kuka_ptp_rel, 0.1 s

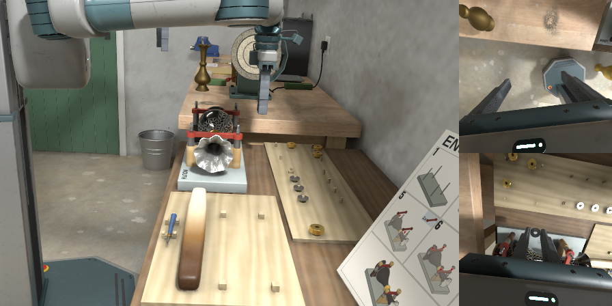R joints 98 37 -99 104 -85 85 80, 600 -180 962, 1 -1 -100, -25 -97 0, 26. L joints 106 70 -80 138 112 -102 71, 380 331 1078, 0 0 -100, 0 -100 0, 128. Torso joints 686. Base. Camera 180 -1302 1237, 27 91 -33, 96 -26 5

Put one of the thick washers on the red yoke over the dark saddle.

R: PTP_REL {A1 0.16, A2 -1.83, A3 0.45, A4 0.96, A5 0.30, A6 0.07, A7 2.79}
R: GRIP(22.6)
